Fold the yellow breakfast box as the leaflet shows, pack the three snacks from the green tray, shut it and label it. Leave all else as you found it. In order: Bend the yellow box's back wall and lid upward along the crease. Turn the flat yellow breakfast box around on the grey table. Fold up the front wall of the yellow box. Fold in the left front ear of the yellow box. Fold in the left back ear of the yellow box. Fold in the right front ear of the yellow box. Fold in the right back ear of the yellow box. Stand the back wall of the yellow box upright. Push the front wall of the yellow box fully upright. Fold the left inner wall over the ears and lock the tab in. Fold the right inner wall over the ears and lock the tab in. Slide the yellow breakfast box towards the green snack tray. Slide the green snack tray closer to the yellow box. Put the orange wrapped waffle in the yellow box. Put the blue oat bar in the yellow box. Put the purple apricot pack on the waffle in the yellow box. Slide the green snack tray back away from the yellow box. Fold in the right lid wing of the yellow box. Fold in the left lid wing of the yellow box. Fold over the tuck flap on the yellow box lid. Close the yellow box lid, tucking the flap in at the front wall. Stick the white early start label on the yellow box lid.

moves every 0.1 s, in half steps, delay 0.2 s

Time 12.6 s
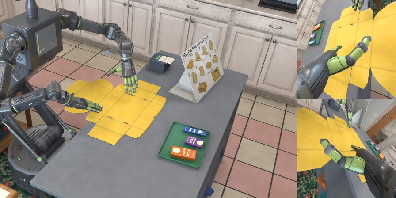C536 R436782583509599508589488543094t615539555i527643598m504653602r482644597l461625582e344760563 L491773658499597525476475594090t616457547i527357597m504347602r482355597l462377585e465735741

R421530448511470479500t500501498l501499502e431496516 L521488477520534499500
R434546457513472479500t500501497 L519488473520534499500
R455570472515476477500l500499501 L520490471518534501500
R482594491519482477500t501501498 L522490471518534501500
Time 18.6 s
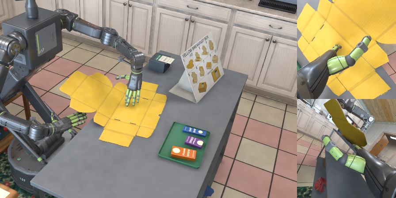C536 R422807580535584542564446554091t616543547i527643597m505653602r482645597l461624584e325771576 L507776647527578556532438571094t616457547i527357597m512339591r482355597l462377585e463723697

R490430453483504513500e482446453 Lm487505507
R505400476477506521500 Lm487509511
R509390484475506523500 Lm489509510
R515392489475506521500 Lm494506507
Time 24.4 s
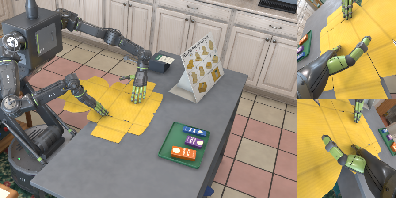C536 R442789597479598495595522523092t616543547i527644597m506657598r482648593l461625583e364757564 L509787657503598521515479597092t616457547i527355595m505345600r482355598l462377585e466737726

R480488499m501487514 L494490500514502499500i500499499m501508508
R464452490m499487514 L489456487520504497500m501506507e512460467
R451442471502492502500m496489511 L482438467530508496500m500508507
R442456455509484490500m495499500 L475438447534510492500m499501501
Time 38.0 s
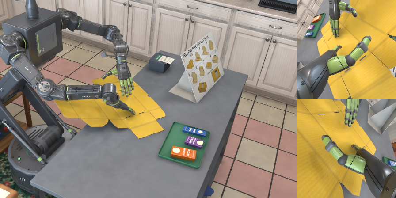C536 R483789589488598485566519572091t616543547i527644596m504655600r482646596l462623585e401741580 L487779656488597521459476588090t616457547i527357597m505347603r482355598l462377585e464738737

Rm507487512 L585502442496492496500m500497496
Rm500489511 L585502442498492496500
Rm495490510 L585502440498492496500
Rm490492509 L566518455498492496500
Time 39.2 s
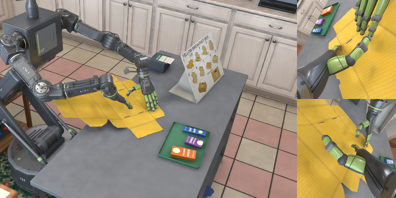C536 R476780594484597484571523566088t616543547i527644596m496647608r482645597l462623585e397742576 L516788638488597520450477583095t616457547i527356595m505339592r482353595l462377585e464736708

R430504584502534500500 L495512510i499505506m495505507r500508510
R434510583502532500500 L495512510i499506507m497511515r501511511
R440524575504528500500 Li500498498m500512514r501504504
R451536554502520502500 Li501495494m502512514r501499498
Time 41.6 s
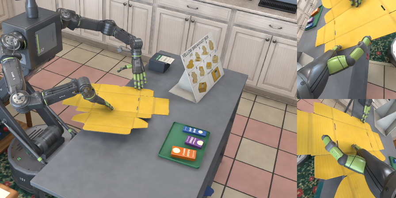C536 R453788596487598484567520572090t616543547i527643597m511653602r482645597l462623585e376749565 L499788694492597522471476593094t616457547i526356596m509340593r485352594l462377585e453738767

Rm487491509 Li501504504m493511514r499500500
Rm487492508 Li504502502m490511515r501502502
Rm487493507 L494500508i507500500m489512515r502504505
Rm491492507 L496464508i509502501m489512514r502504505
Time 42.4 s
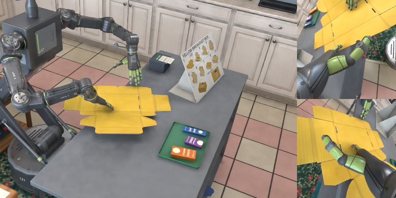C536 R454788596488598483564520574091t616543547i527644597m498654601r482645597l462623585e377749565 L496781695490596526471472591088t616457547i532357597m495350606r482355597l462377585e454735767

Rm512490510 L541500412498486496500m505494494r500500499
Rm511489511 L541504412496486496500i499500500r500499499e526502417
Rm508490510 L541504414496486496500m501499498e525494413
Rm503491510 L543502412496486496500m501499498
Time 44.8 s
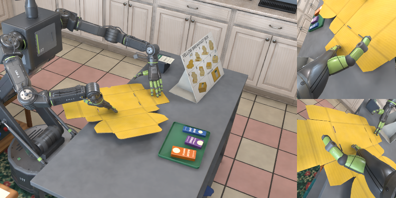C536 R462788587491598481549521585091t616543547i527644597m505655600r478643600l462623585e386745568 L528788680497597524482476595094t616457547i526356596m495341593r479355596l462377585e466735733

R525512489492490506500m492487512r510503495 L456520576i501504504m513512514r510507508
R524512491492490508500m498487512r507504494 L442522571514496509500i497502502m513512514r506506506
R524512493490490507500m504487513r500502497 L433522565514492509500i492501501m513513514r500504505
R524512495490490505500m508487512r497501500 L425522560514490509500i490500499r495503504
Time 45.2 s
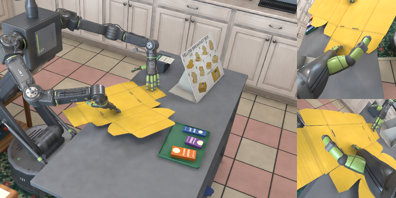C536 R468788585494598481541520589091t616543547i527644597m498654601r486644598l462623585e392743572 L523787693498597523489476597092t616457547i531358598m504342595r487356599l462377585e462738749

R522512495490490505500m509488511r496500502 L421522558514490507500i490499498m507513514r489503503e466496578
R522514497490488505500m506489510 L419520554516490507500i494498497m502512514r487498496e464488574
R522514499490488505500m499492509 L417520552516490509500i502497497m497512514r487497494
R520512501490488505500m490495507r499500499 L413520548514490509500i506499499m493512514r494496494
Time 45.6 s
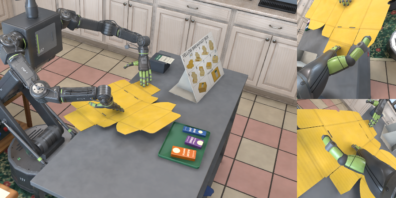C536 R473788585496598480533520592090t616543547i527644597m511653602r483646597l462623585e399740576 L509788703495597522480477595093t616457547i520357597m509341595r481355598l462377585e453737768

R518512503490492505500m487495507r499502496 L412518543512490509500i511501501m494512514r502495494
R514510505m487494508r499504494 L410516537512490509500i512504504m498512514r512495494
R508510504m487490511 L424514528512492509500i511505506m505511515r510501502
Rm487488512r499505494 L453514518i507505506m513511515r505506508
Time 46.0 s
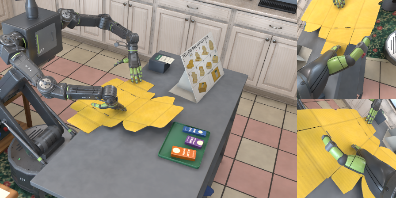C536 R477788586496598480525520595092t616543547i527644597m509656599r482646597l462623585e404737582 L493788711492597522472477593095t616457547i527355595m498339591r475350590l462377585e443732782

R500510496492502502500m488491509r500504494 Li500506507
R500510494m492492508r500500499 Li492506507m513512515r500504505
Rm498491509r501495506 Li488502502m513512514r499506507
Rm504490511 L490500507i488500500m513512514r499507509
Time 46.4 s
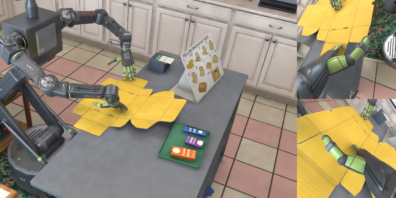C536 R478788587497598479524521595092t616543547i527644597m499656598r482650591l462623585e404737582 L486788713491597521468477592094t616457547i535357597m501340593r483353594l462377585e440730785

Rm508488514 L489468509i488500498m513513514r498507508
Rm511487513 L506448500512506507500i493499498m507513514r499507508
Rm511487513 L537450486504514502500i501498498m498511511r500501500
Rm510487513 L563468473498520498500i503497498m495500501r501496495
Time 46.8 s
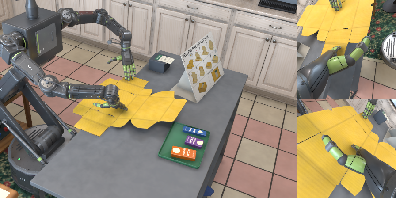C536 R478788587497598479525521595092t616543547i527644597m504656598r482645597l462623585e405737582 L485784714489596524469474592088t616457547i523359599m512349604r481360603l462377585e441729784

Rm507488512 L578490468496524496500i504499499m494494494r501495494
Rm503488512 L584506466494526496500r501496495
Rm499487513 L584516466492526496500m497496495
Rm494487513 L565526475494520496500r500499499
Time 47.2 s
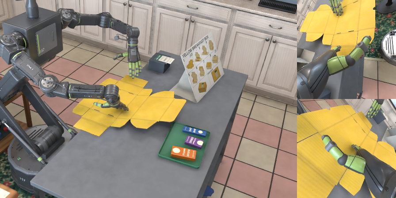C536 R479788587497598479527521594092t616543547i527644597m509655599r482645597l462623585e404737582 L497779709493597524481475595088t616457547i525356597m507351607r482357600l462377585e448733776

Rm491488512 L534538494500512496500e516508469
Rm489488512 L509542513506504496500
Rm489489511 L501534524508500498500
R496510492492504504500 L487524525510500501500
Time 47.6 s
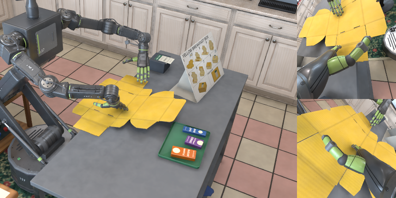C536 R478788587497598480526520595091t616543547i527644597m505655600r482645597l462623585e404737582 L512786705498598522495478597090t616457547i527357597m504347602r482355597l462377585e455737764

R499510484492510504500m494489511 L463518520510500507500m499507509
R499510480492512504500m499489512 L447514517510500509500i500501501m501508511r501502503
R495508482m505488512 L443512513510500509500i501502503m504509512r503504505
R493508486m510487513 L447512511510498507500i501504505m508512514r506506508
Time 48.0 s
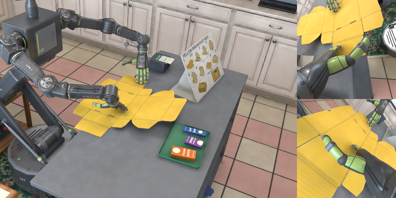C536 R478788586496598480528521594092t616543547i527644597m498656599r482645597l462623585e404737581 L508788708498597523495477597094t616457547i526356595m501340592r480353595l462377585e453737769

R493508486m511487513 L449514509510498505500i501505506m510512514r508508508
Rm511488512 L458514508512498505500i500504505m511512514r508506506
R493510490m508489511 L472516507512500505500i498502502m509512513r506501501
Rm502490511 Li496499499m505512513r503502501
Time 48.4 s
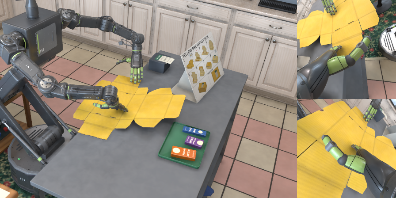C536 R478788584496598479530521593092t616543547i527644597m508656599r482645597l462623585e403737580 L499788709496598522493478597092t616457547i528359599m506342596r484356598l462377585e448736775

Rm496491511r499500501 Li494497497m502513514r498501501
R494508492494498504500m492491510 Li494496495m499513514r494501500
R494508494m488489512r499498503 Li496496494m496513514r491501500
Rm487487513r500498502 Li502499498m495513513r489500500
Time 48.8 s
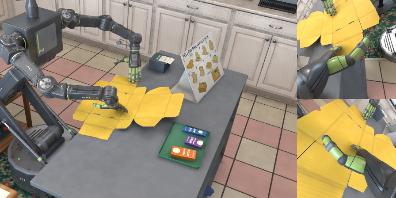C536 R477788584496598479530521593092t616543547i527644597m508657597r482646596l462623585e403737580 L498788709496598521492478597093t616457547i524356597m507342596r486356598l462377585e448736775

R494508492m488487513r500503496 L499516510514502503500i504501501m496512513
R491508487494502506500m490487513r501505494 L515516515512502499500i504502503m498511513r497501502
R487510485m496487513 L527516515512502497500m500509511r505502502
R487508485494504506500m504487513 L528514507r512498498
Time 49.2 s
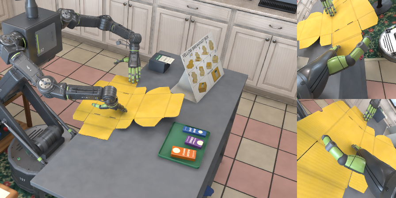C536 R476788584496598480529521594092t616543547i527644597m500656599r482644599l462623585e403738580 L497788709497598522493478597093t616457547i524355594m503342596r475354596l462377585e448736775

R489508489m513488514r500498502 L522512501i501502502m491512514r512495494
Rm513487513r500496504 Li500503503m487512514r512498496
R492496496492502506500m513488513r500497504 Li500504503m487512514r507499498
R488464503488504507500m513487513 Li500503503m487512514r498503503
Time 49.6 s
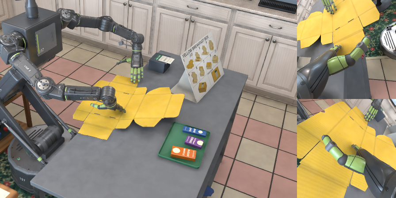C536 R475788583495598480530521593092t616543547i527644597m499655599r482647594l462623585e401738578 L503788709499598522495478598093t616457547i527356596m511341594r486352593l462377585e450737772

R483442515484510509500m512488511r500499501e491476482 Lm487513514r493503504
R478442535480518509500m505496503 Li501502504r493503504
R474456547477524511500m495507494 L500496508i502503504m487513513r496501502
R473470551477524511500m491510491 L496462508i503501502m487512513r496501502
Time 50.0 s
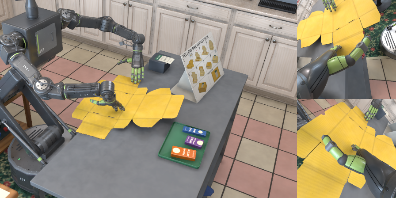C536 R472780585489596473535529589085t616543547i527644597m514643612r482645598l462623585e399735575 L503788709499598521496479598092t616457547i526358598m507342596r486354596l462377585e450736772

R478486545482522509500m492508492 L476440499510490503500i502499499m491511511
R482510533488516507500 L437446483506486504500i500497497m502505506r499500500
R483526515492510506500 L403466471502482506500i499497496m508496497r501500500
R486526497494504504500 L392484464498480506500m509493494
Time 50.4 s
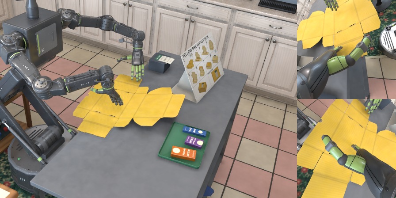C536 R467776594477589461546545577090t616543547i527644597m505652603r482645597l462623585e399735575 L500780709497597525492475597086t616457547i529358599m494354608r481355598l462377585e449733775

R487520485494500502500 L392494462498480506500i499497496
R487514481494500504500 L394498462498480508500m503497496
R485514477494500506500m499498503 L394498462496480508500i500496495
R485516475492500508500m499493509 L394498460496482508500
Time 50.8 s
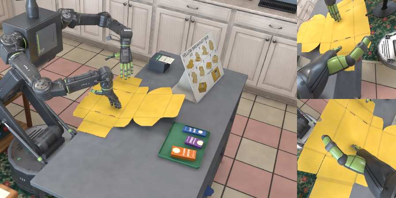C536 R464780594474587458547549573092t616543547i527644597m505656598r482645597l462623585e398737574 L478777701490597523479476595090t616457547i527357598m503348603r482355598l462377585e445732780

R485518477490500507500 L394496460496482508500i500499498
L394496458496480508500e505510490
Rm499489515 L396490459499482512500i500502502e518516471
L398482457507488522500i500502502
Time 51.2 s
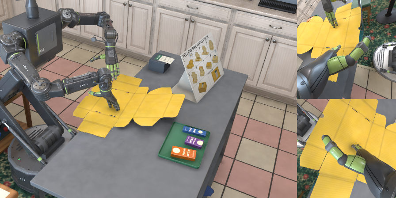C536 R463781591474586456546551573095t616543547i527644597m505663589r482645597l462623585e397737573 L455777693483597517467478592091t616457547i527355595m504347602r482355598l462377585e444733780

Rm499489515 L402474455515492529500
L406468453523492529500
Rm498489515 L409472447527490521500
L409490441525484511500
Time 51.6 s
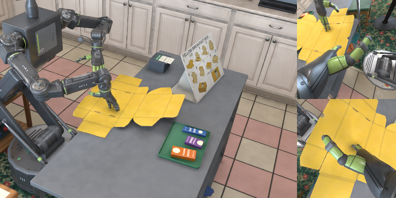C536 R463781591474586457546550573095t616543547i527644596m504663589r482645597l462623585e397737573 L433773683466592521464467587090t616457547i527357597m504347602r482355598l462377585e454740764

L421518438518480499500
L439552437507480488500
Rr500500501 L455576442495480482500
Rr501498503 L465586450483482477500
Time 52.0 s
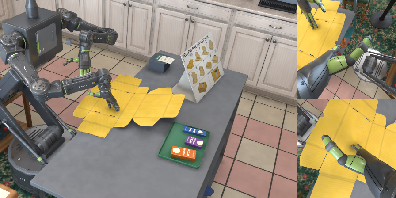C536 R463781591475587457546550573095t616543547i527644596m504663589r482645597l462623585e397737573 L416774671458586530456452576090t616457547i527357597m504347602r482355598l462377585e460749736

Ri500499501m498489515r501498503 L472584458475484475500
L480578469471488476500
Rm498489515r500499501 L485570477467494478500e468540538
Rr500503496 L493560488463498482500e471526563
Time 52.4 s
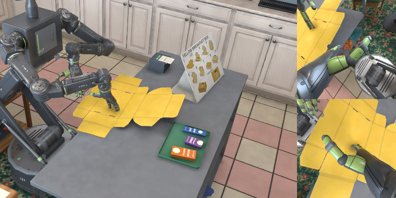C536 R463781591475587457546550573095t616543547i527643597m504662589r482644599l462623585e397737573 L409792660470594514440470574090t616457547i527357597m504347602r482355598l462377585e453761731

Rr500504494 L505554486467502486500e475516565
Rm499489515r500504494 L521556473476500491500e482512541
Rr500501499 L542546460484498493500e497500518
Rm500489515r500498503 L566524459e516482507
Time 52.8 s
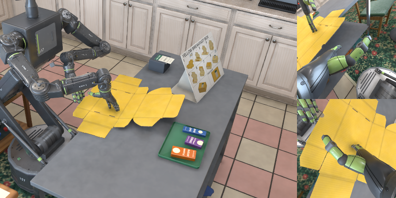C536 R463781591475586457546550573095t616543547i527643597m504662589r482647595l462623585e397737573 L409805655482598492437495577090t616457547i527357597m504347602r482355598l462377585e447765741

Rm501489515r500497504 L568504469e522474503
L539498486
Ri500501499
hold
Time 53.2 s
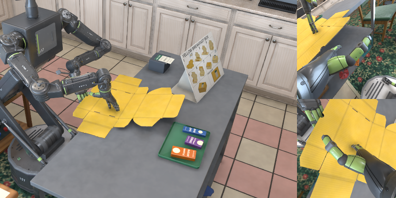C536 R463781590475587457546550573095t616543547i527643597m505662589r482646597l462623585e397737573 L422809647484598487436500577090t616457547i527357597m504347602r482355598l462377585e450762741

Rm499489515
hold
Rm498489515
L498500500
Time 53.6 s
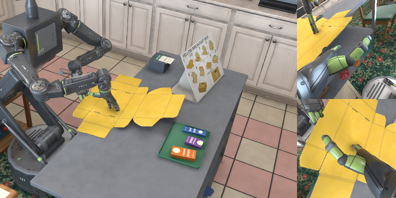C536 R463781590475587457547550573095t616543547i527644596m504662590r482645597l462623585e397737573 L422809648484598487436500577090t616457547i527357597m504347602r482355598l462377585e450762741

Rm498489515
L500500500
L500500500
Rm499489515
L498496502
Rm500489515 L490472503500496500500
L482444505500492500500
Rm500489515 L480426505500494500500
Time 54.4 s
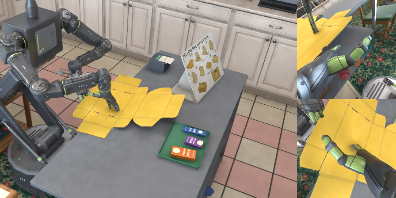C536 R463781590475587457546550573095t616543547i527644596m504662590r482645597l462623585e397737573 L422809648484598487436500577090t616457547i527357597m504347602r482355598l462377585e450762741

L488422503e517484473
Rm500489515 L502420496504498500500m500500501e528472463
L516420491506498502500m500501502r500500499l498500500e532462460
Ri500499501 L533428486502500500500m499502503l497499499
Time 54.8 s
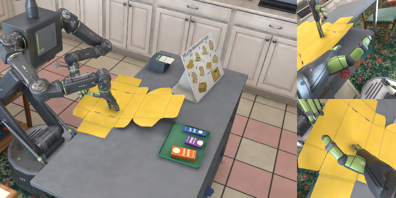C536 R463781590475587457547550573095t616543547i527644596m504662590r482645597l462623585e396737573 L418794649484598486433499574090t616457547i527357597m505348603r482355598l462377585e453759736

Ri500498502 L547442482496502498500m500499499l495497497
Ri500497503m501489515 L559456481494502496500r500498498l496497495
Ri500496504 L565468477r500495495l499498497
Ri501496504m502489515 L563482477r501495494l501496495
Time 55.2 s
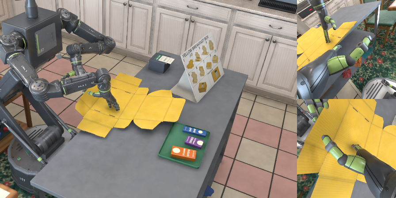C536 R463780590475587458547549573095t616543547i526644596m504662591r482645597l462623585e396737573 L425781647483598487433499574089t616457547i527357597m504348604r482358600l458377585e458752734

R490518493489500511500i502497504m504489515 L559492477m500498497r501492490l503496495
Ri503498503m506489515 L557500479m499496495r499489486l504496494
Ri503500501m510489515 L555506481m498495493r496489486l502498498
Ri500502497m513488514 L543516488502498500500m499498497r493491488l501502503e504492508
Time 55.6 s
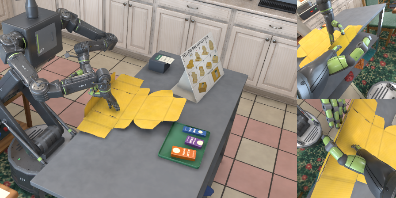C536 R463781590475587458548549572093t616543547i527641600m500660593r482645597l462623585e396737573 L437778643484598487434499575090t616457547i527357597m505348603r486358600l460374582e460748736

R490514497i498502497m513488514 L530526496504498502500m500501501r490496494e502494506
Ri498503495m513488514 L522532503508498504500m501502503r489501501l500503504
Ri499505494m513488514 L515534511510496505500m501502504r488507508
Ri499505494 L511530511510496507500m500506508r489512514l500501501
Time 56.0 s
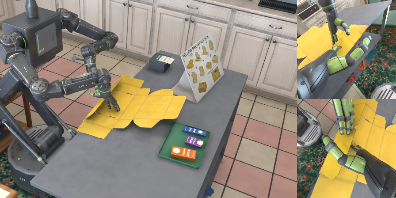C536 R463781590474587457549550572093t616543547i528641600m503660592r482645597l462623585e396737573 L443781641483598488434498575091t616457547i527357597m504344599r484349590l462375583e461747737

Ri500505494m511488514 L508524506508496506500m497509511r489512514
Ri500501498m510488514 L502500500502494506500m495510511
Ri501500500m508488514 L490478497498494504500m494508508r489512513
Rm506488514 L464470506498496504500m494503502r491512512
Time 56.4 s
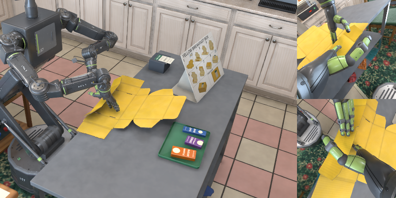C536 R463781590474587457549550571095t616543547i526646594m506660593r482645597l462623585e396737573 L445783641486598488435500576090t616457547i527357597m506346602r483350591l462377585e460747738

Rm503488514 L435474523m500497496r496508507
Rm500488514 L439482551510500507500m503495494r505501501
Rm498488514 L464486574518502507500m504495495r511494493
Rm497488514 L484482577523504511500m503497497r511491491e510462537
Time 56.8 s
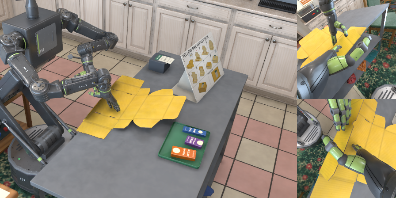C536 R463781590475587458549549572094t616543547i527646595m507659594r482645597l462623585e396737573 L435778644485598486434501575088t616457547i527357597m501351606r474363605l462377585e460748737

L492478570527508517500m502498498r506493492
Rm499488514 L500476570529512520500r500497498
Rm500488514 L504482576529514520500r497500501
Rm502488514 L516496585523516515500m499500500
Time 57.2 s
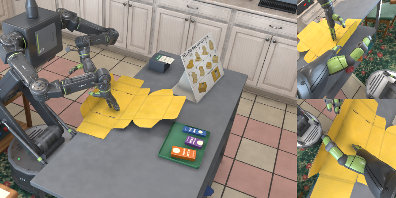C536 R463781590475587457548550573094t616543547i527646594m503659595r482645597l462623585e396737573 L432775659478598501436485576090t616457547i527357597m504347602r485355597l462377585e462742743

Rm503488514 L527512590515520511500
Rm504488514 L533522592510520507500
Rm505488514 L533528592506518502500
Rm506488514 L531532590506516496500
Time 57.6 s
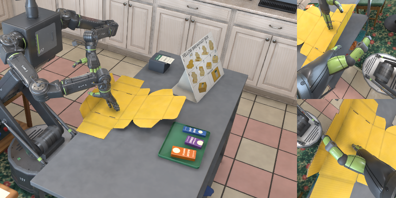C536 R463781590475587458547549573094t616543547i527646594m503659595r482645597l462623585e396737573 L434774677469593520449466579090t616457547i527357597m504346601r483355597l462377585e458735760

L528532584506514494500
Rm505488514 L517520553
L507506518502504498500
Rm503488514
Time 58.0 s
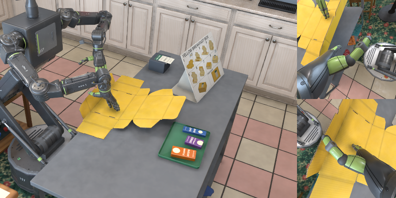C536 R463781590475587458548549573094t616543547i527646594m505658596r482645597l462623585e396737573 L441781697473592528458463583090t616457547i527357597m504346601r482355597l462377585e446728780

L498498496500500498500
Rm501488514
Rm500488514
Rm499488514
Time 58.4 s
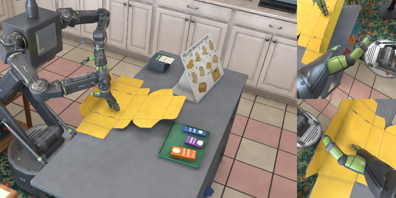C536 R463780590475587458548549573094t616543547i527646594m506658596r482645597l462623585e396737573 L442781700474592529459463583090t616457547i527357597m504346601r482355597l462377585e444727782

Rm498488514
hold
L500498496
Rm500490512
Rm501491510
Rm502493508
